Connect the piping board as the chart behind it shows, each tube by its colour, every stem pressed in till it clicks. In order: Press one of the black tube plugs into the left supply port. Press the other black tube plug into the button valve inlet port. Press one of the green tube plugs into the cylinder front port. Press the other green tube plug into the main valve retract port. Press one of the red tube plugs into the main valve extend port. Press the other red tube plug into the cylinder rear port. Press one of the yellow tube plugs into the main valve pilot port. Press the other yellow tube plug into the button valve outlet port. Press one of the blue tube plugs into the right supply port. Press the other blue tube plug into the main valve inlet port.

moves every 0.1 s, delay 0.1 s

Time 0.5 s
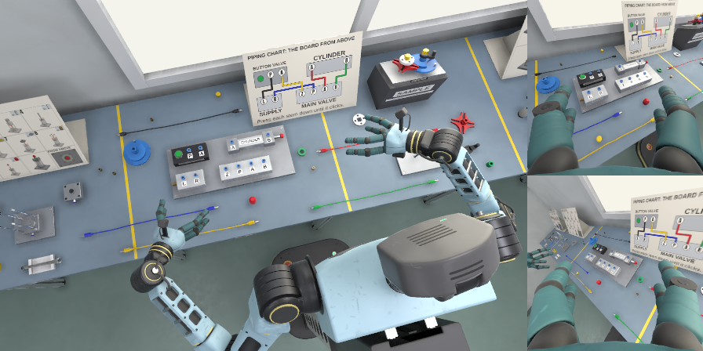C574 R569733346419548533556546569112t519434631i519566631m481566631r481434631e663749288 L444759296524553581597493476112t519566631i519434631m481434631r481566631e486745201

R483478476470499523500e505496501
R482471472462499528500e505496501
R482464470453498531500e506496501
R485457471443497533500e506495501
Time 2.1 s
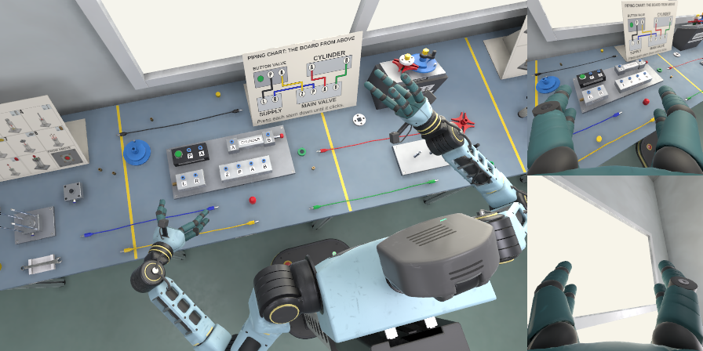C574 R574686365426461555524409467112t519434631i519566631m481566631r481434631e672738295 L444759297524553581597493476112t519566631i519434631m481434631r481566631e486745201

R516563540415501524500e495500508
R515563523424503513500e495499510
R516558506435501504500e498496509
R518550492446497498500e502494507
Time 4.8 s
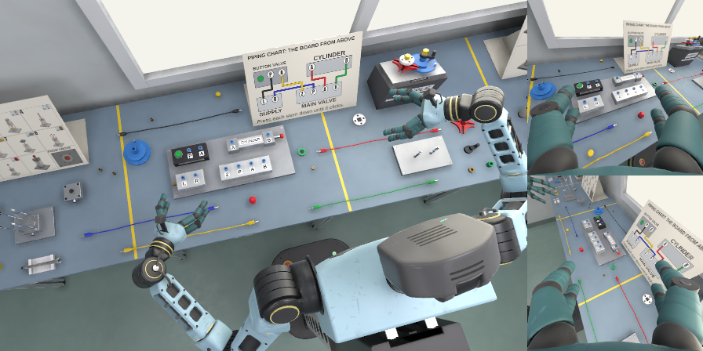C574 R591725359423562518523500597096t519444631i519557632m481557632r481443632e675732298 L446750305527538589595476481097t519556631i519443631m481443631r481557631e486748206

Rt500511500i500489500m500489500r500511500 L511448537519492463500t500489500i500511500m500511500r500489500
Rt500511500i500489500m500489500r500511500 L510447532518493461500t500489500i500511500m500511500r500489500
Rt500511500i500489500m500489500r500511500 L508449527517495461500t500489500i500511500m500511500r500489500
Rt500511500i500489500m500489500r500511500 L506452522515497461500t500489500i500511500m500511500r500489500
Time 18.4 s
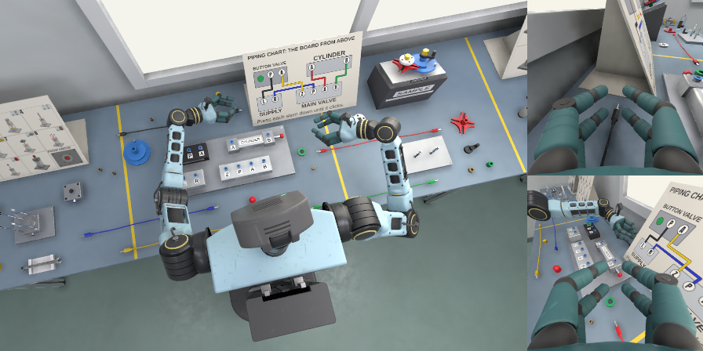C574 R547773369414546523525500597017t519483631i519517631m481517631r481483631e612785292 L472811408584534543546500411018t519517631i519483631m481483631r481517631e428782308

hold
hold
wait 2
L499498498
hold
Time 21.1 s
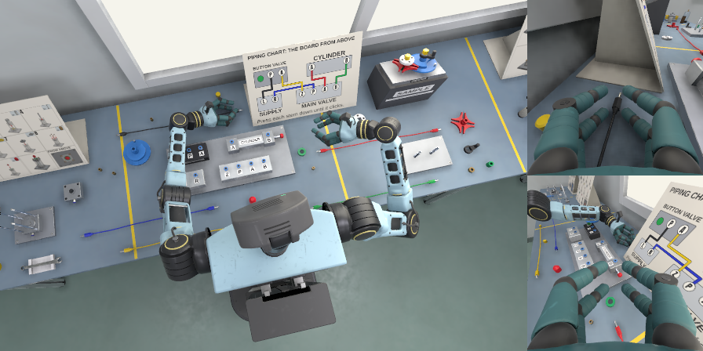C574 R547773369414546523525500597017t519483631i519517631m481517631r481483631e612785292 L471818409583534543546500411018t519517631i519483631m481483631r481517631e431782310

L500499499
hold
L499499499
hold
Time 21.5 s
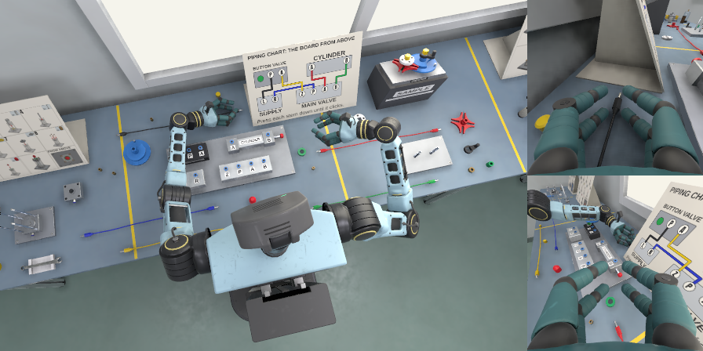C574 R547773369414546523525500597017t519483631i519517631m481517631r481483631e612785292 L471818409583534543546500411018t519517631i519483631m481483631r481517631e431782310

hold
hold
L500501499501501500500
L501502499t500494500i500506500m500506500r500494500
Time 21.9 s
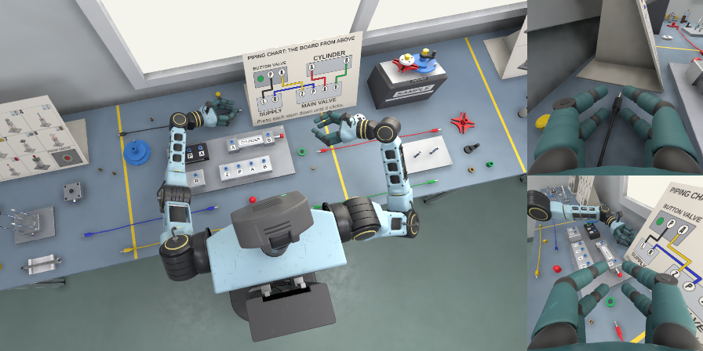C574 R547773369414546523525500597017t519483631i519517631m481517631r481483631e612785292 L471818409584534543546500411018t519517631i519483631m481483631r481517631e431781311

hold
Lt500494500i500506500m500506500
L500502500500500500500t500494500i500506500m500506500r500493500
Lt500494500i500506500m500506500
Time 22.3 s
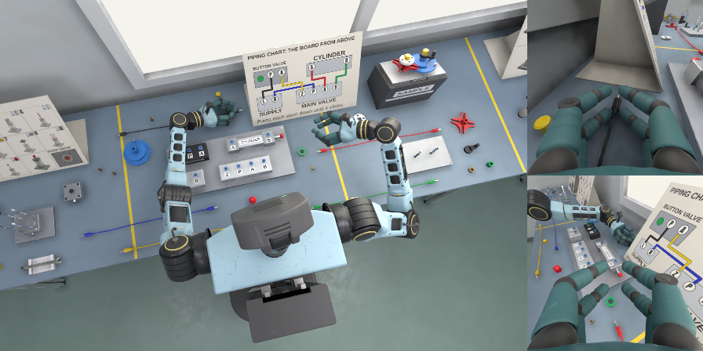C574 R547773369414546523525500597017t519483631i519517631m481517631r481483631e612785292 L472818408584534543545500411004t519510631i519489631m481489632r481514632e431781311

Lt500494500i500506500m500506500r500492499
Lm500506500r500491499
Lt500497498i500505497m500506497r500492496
Lt500494497i500510496m500510495r500487495
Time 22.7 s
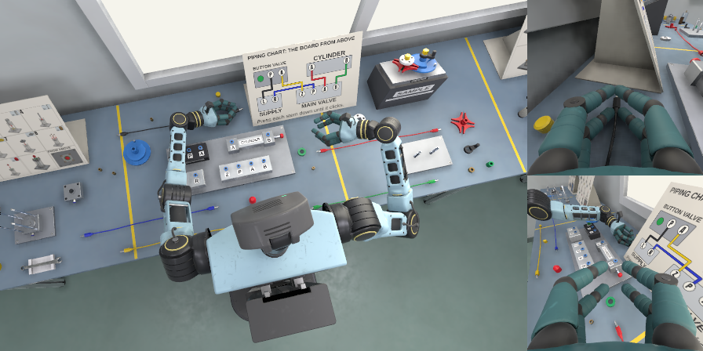C574 R547773369414546523525500597017t519483631i519517631m481517631r481483631e612785292 L472818409584533543545500411000t519506632i519493632m481492633r481512633e432781311

Lt500490495i500515493m500515492r500482492
L499502499m500515493
Lt500491496
L499501499
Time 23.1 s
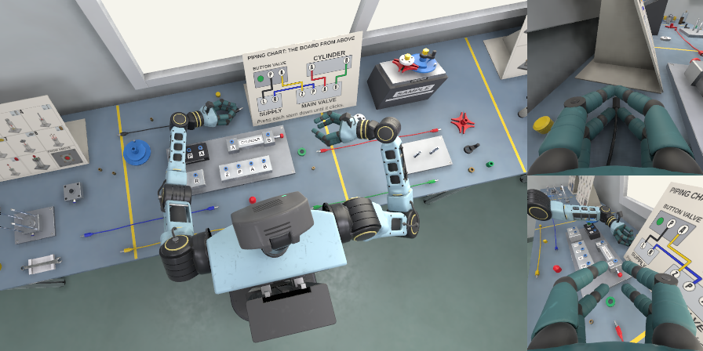C574 R547773369414546523525500597017t519483631i519517631m481517631r481483631e612785292 L472818409584533543545500411000t519505631i519494631m481493632r481511632e432781311

L499497499
L499490499
L499474499
L499462498
L500468498
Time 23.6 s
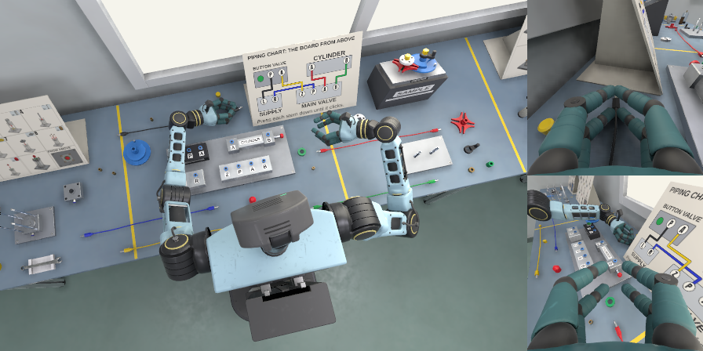C574 R547773369414546523525500597017t519483631i519517631m481517631r481483631e612785292 L472813409584534543545500411000t519505631i519494631m481493632r481510632e429782309

hold
L500494499
hold
hold
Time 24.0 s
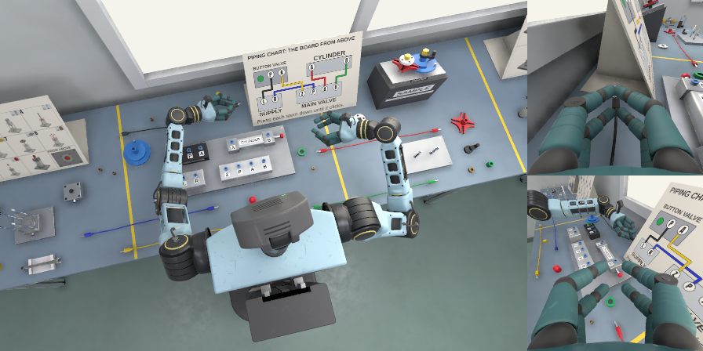C574 R547773369414546523525500597017t519483631i519517631m481517631r481483631e612785292 L472807409584534543545500411000t519505631i519494631m481493632r481510632e428782309

hold
L492483496502499501500
L485466492504499503500
L478448488507498507500
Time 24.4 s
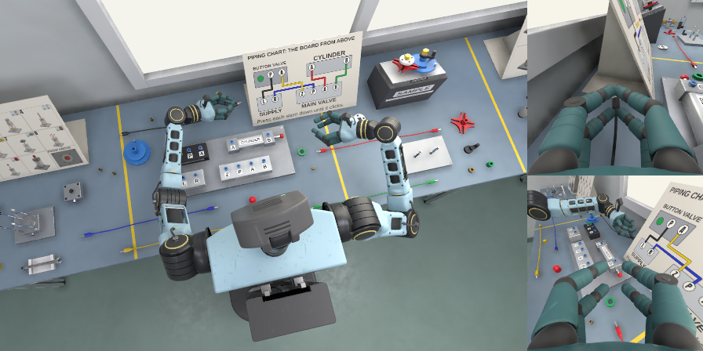C574 R547773369414546523525500597017t519483631i519517631m481517631r481483631e612785292 L470804408583534544546502411000t519505631i519494631m481493632r481510632e427782308

L475440486509497510500
L474435485511497512500
L474433485511497514500
L473430484512497516500e467478493
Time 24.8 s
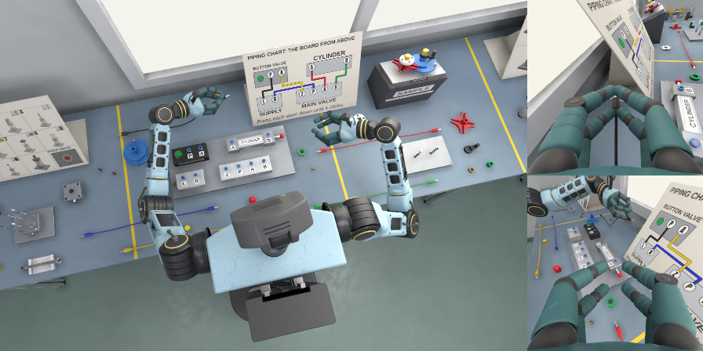C574 R547773369414546523525500597017t519483631i519517631m481517631r481483631e612785292 L460780403575540552548520415000t519505631i519494631m481493632r481510632e414780301

L472427484512497517500
L472429484512498518500
L472430484511498519500
L472430485510498520500
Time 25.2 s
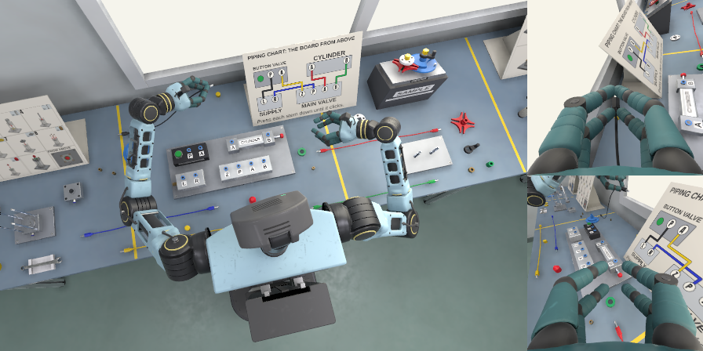C574 R547773369414546523525500597017t519483631i519517631m481517631r481483631e612785292 L450756398564547561544543421000t519505631i519494631m481493632r481510632e403770301

L471428485510498522500
L472429485509499522500
L473432485507499522500
L474434486506499522500
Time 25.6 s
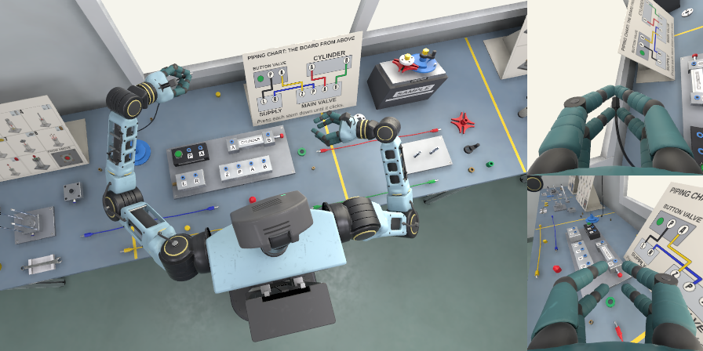C574 R547773369414546523525500597017t519483631i519517631m481517631r481483631e612785292 L441734394550554567533560427000t519505631i519494631m481493632r481510632e399759303

L474435486505500523500
L473433486503500524500
L472431485502501524500
L473434486501501523500
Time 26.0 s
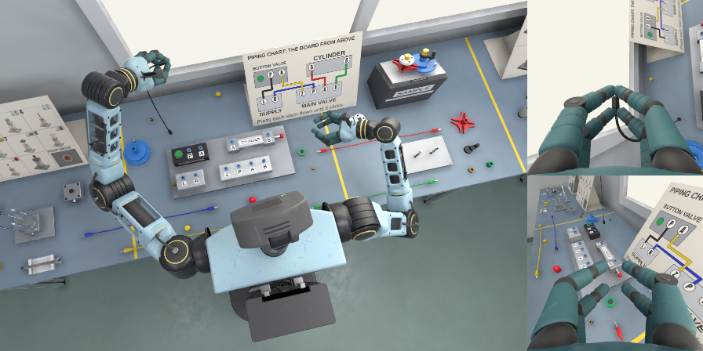C574 R547773369414546523525500597017t519483631i519517631m481517631r481483631e612785292 L431711390534563570514570430000t519505631i519494631m481493632r481510632e398741308

L474441487500502521500
L476452487499502517500
L477464488499501514500e507461494
L484479491499500509500
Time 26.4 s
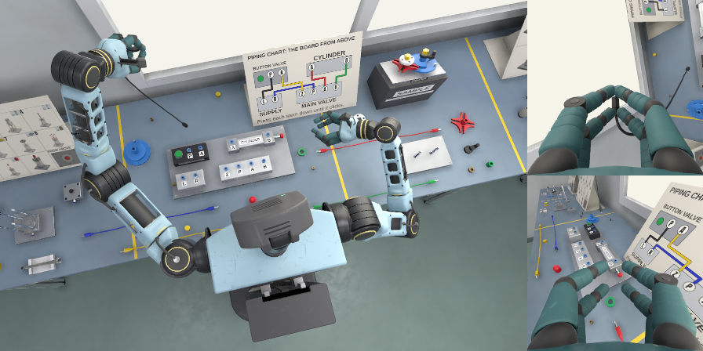C574 R547773369414546523525500597017t519483631i519517631m481517631r481483631e612785292 L421691385520569569495571430000t519505631i519494631m481493632r481510632e401721310

L491491495
hold
hold
hold
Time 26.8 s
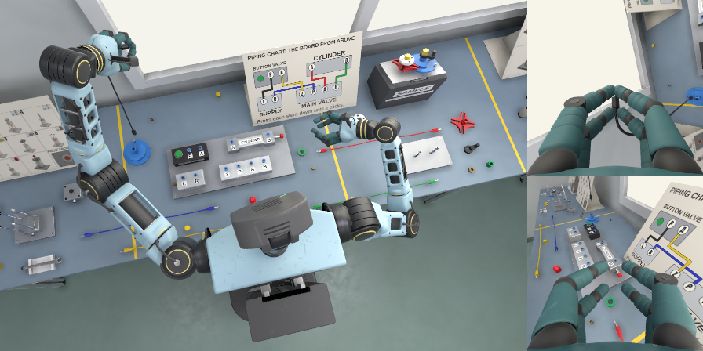C574 R547773369414546523525500597017t519483631i519517631m481517631r481483631e612785292 L418687384516571569491570430000t519505631i519494631m481493632r481510632e402714309

hold
hold
hold
hold
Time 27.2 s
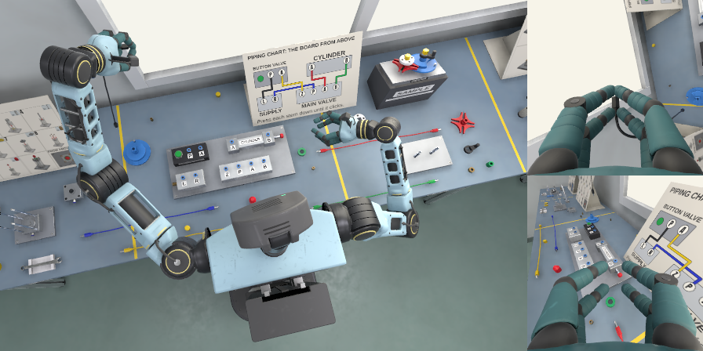C574 R547773369414546523525500597017t519483631i519517631m481517631r481483631e612785292 L418687384516571569491571430000t519505631i519494631m481493632r481510632e402715309

hold
hold
L501499498
B494500500
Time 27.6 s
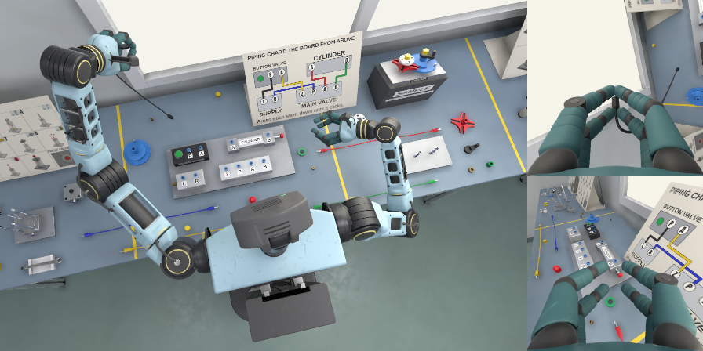C574 R547773369414546523525500597017t519483631i519517631m481517631r481483631e612785292 L418687384516571569491571430000t519505631i519494631m481493632r481510632e402715309

B482500500
B468500500
B455500499
B446500499
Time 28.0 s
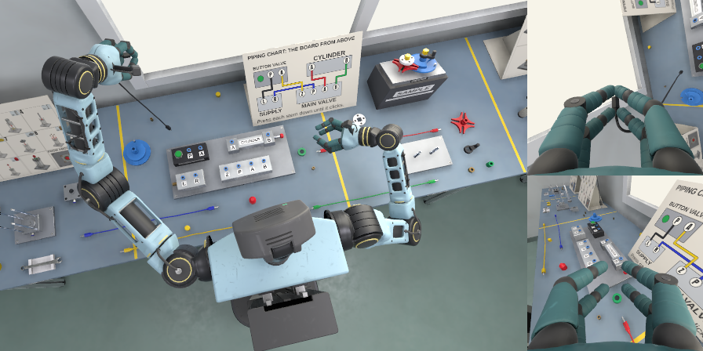C574 R549773360414546523525500597017t519483631i519517631m481517631r481483631e613785285 L420688376516571569491570429000t519505631i519494631m481493632r481510632e404715301

B441500499
B441500500
B444500500
B452500499
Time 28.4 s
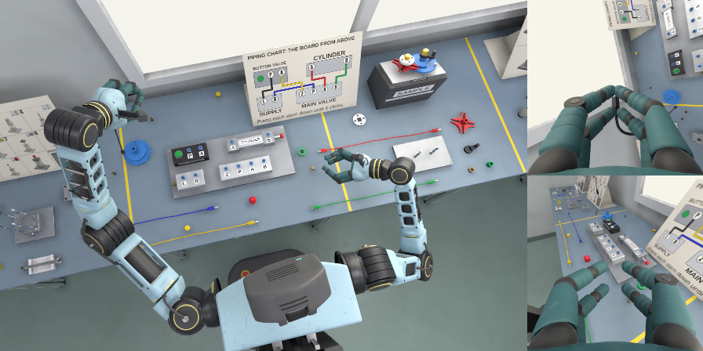C574 R555773334414546523526500597017t519483631i519517631m481517631r481483631e618785260 L426687349516570569491571430000t519505631i519494631m481493632r481510632e409714278

L499501501 B462500499
B476500500
B490500500
hold
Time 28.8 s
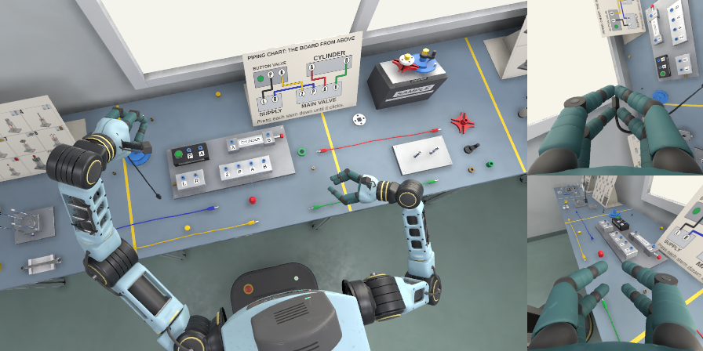C574 R558772319414546523526499597017t519483631i519517631m481517631r481483631e622785243 L429687334516570569491571430000t519505631i519494631m481493632r481510632e413715261

hold
hold
hold
hold
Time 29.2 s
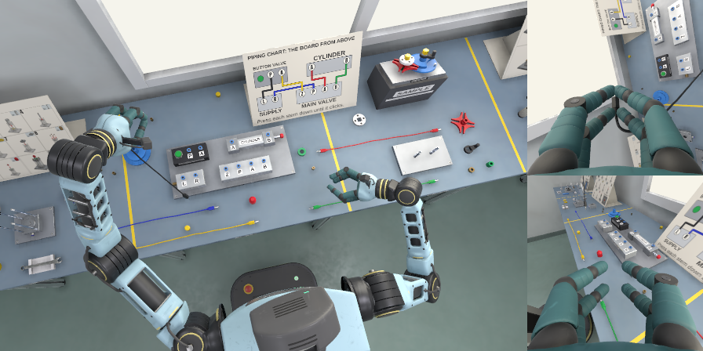C574 R558773322414546523526500597017t519483631i519517631m481517631r481483631e622785244 L429688337516571569491570430000t519505631i519494631m481493632r481510632e413715261

hold
hold
hold
hold
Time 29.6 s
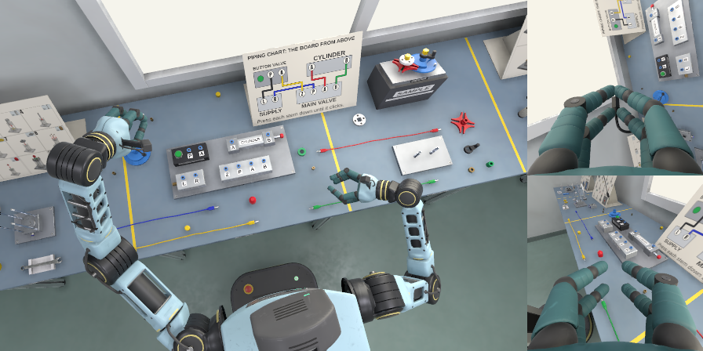C574 R558773321414546523526500597017t519483631i519517631m481517631r481483631e622785244 L429687336516571569491571430000t519505631i519494631m481493632r481510632e413715261

hold
hold
hold
hold
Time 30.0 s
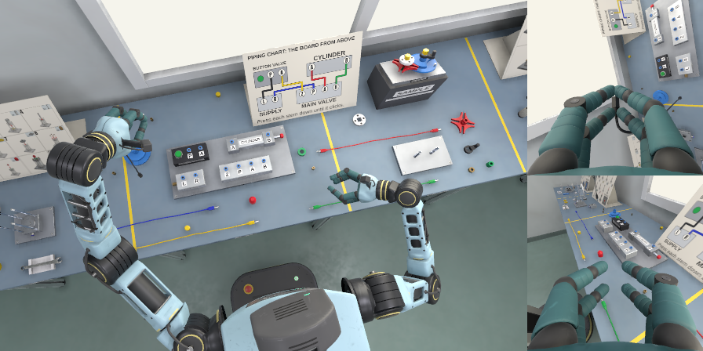C574 R558773321414546523526500597017t519483631i519517631m481517631r481483631e622785243 L429687336516571569491571430000t519505631i519494631m481493632r481510632e413715261

hold
hold
hold
hold
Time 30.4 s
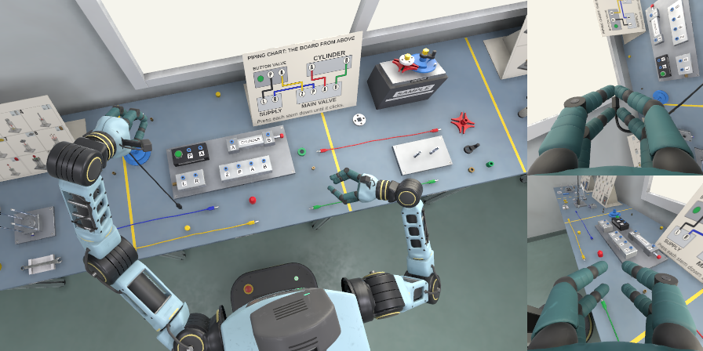C574 R558773321414546523526500597017t519483631i519517631m481517631r481483631e622785244 L429687336516571569491571430000t519505631i519494631m481493632r481510632e413715261

hold
L483508490500501502500e486505487
L466517480499502505500e476511477
L451524471498503509500e470515469
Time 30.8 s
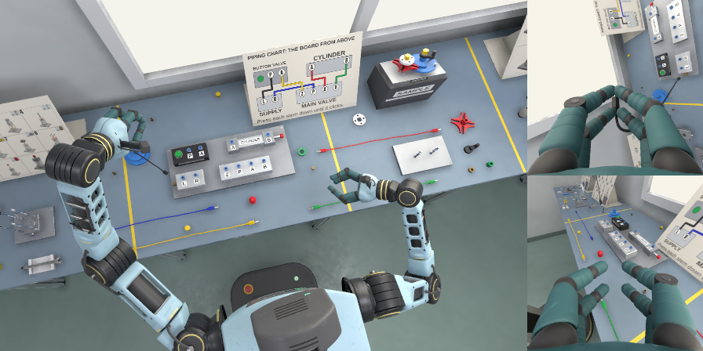C574 R558773321414546523526500597017t519483631i519517631m481517631r481483631e622785244 L426689335515571569489570430000t519505631i519494631m481493632r481510632e411715260

L445527467497504512500e470515462
L443529467496505514500
L444530467495506515500
L444531467493507516500
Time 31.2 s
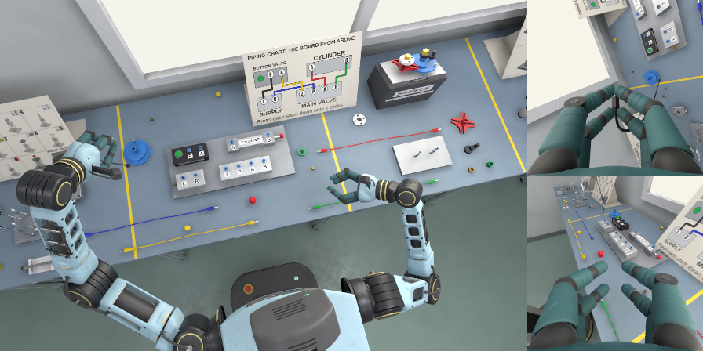C574 R558773321414546523526500597017t519483631i519517631m481517631r481483631e622785243 L406699324508575566476566429000t519505631i519494631m481493632r481510632e400721247

L448535469492507517500
L471546479492508517500
L498557492491509517500
L521561504490510516500
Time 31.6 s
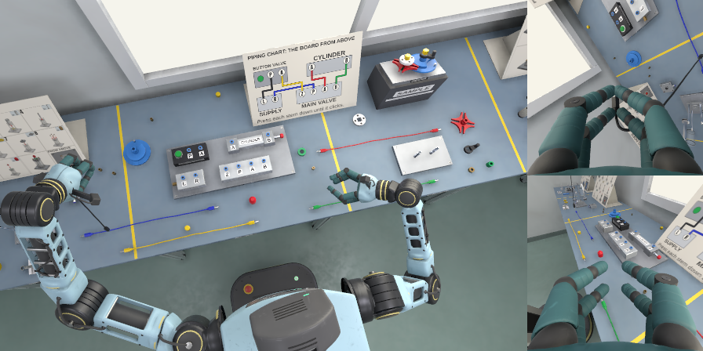C574 R558773321414546523526500597017t519483631i519517631m481517631r481483631e622785244 L391716315496581559454551427000t519505631i519494631m481493632r481510632e393729233

L533560510489510514500e498514495
L539560513489511513500e500510503
L541561514488511512500
L541561514488512511500
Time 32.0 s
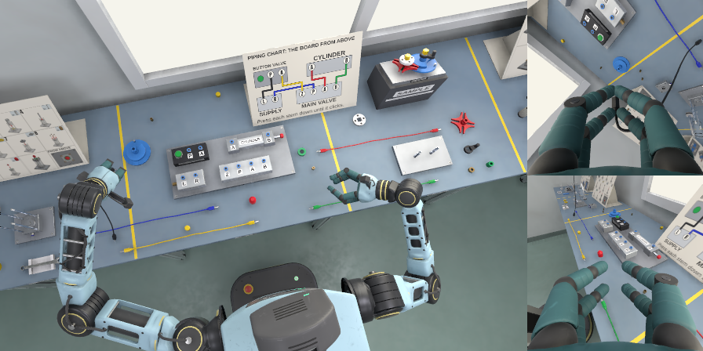C574 R558773321414546523526500597017t519483631i519517631m481517631r481483631e622785244 L403739319488587548437531428000t519505631i519494631m481493632r481510632e393734232

L541561514488512510500
L540561514489512508500
L540561514489512507500
L540561514489511506500
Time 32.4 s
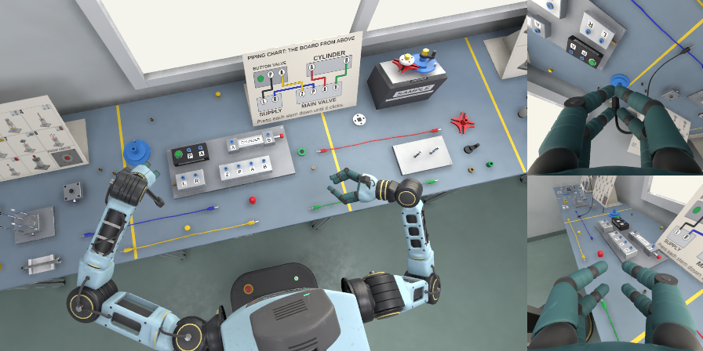C574 R558773321414546523526500597017t519483631i519517631m481517631r481483631e622785244 L417761324484591537425513435000t519505631i519494631m481493632r481510632e395740240

L540560514490511505500
L536559514491510504500
L529557514493508503500
L518551513496506501500e512515515
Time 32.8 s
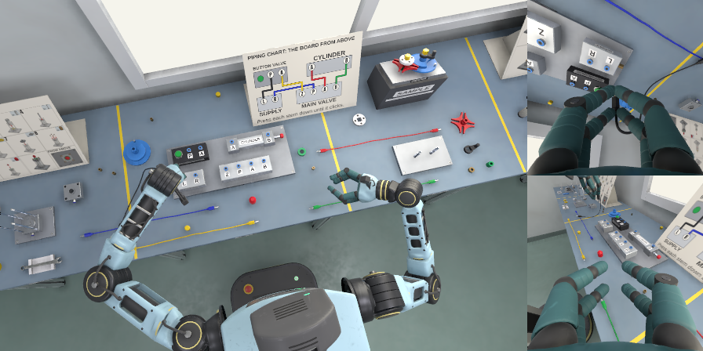C574 R558773321414546523526500597017t519483631i519517631m481517631r481483631e622785244 L430783330483594528417501444000t519505631i519494631m481493632r481510632e401747250

L507543510498503500500
L500527506
hold
hold
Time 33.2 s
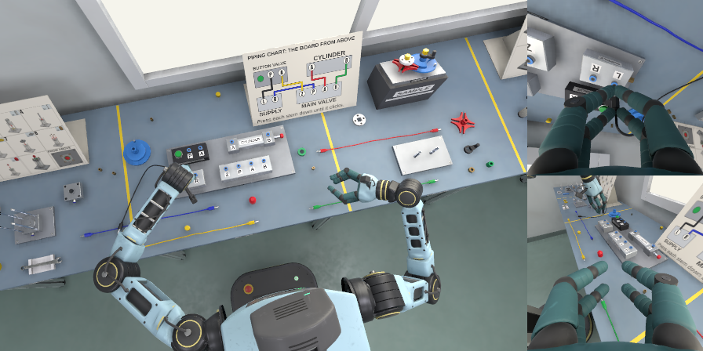C574 R558773321414546523526500597017t519483631i519517631m481517631r481483631e622785243 L432794333483595526415500447000t519505631i519494631m481493632r481510632e403751252

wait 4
L500499500
hold
hold
hold
